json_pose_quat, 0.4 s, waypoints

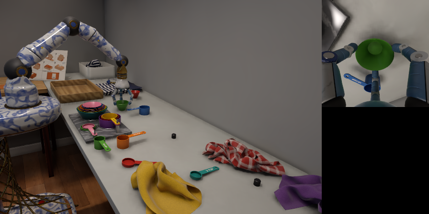R 589 29 56, -1 0 -100, 97 25 -1, 83, tips 0 -52 147, 42 24 147, -42 24 146. Base. Camera 65 -1258 503, 50 80 -33, 85 -52 4
{"arm": {"position": [0.589, 0.029, 0.056], "rotation": [0.004, -0.613, -0.790, 0.000], "gripper": 0.083, "thumb": [0.000, -0.052, 0.147], "index": [0.042, 0.024, 0.147], "middle": [-0.042, 0.024, 0.146]}, "base": [0.000, 0.000, 0.000]}

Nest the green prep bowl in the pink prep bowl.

{"arm": {"position": [0.570, 0.023, 0.133], "rotation": [0.003, -0.613, -0.790, 0.000], "gripper": 0.069, "thumb": [0.000, -0.047, 0.146], "index": [0.035, 0.020, 0.146], "middle": [-0.035, 0.021, 0.145]}}
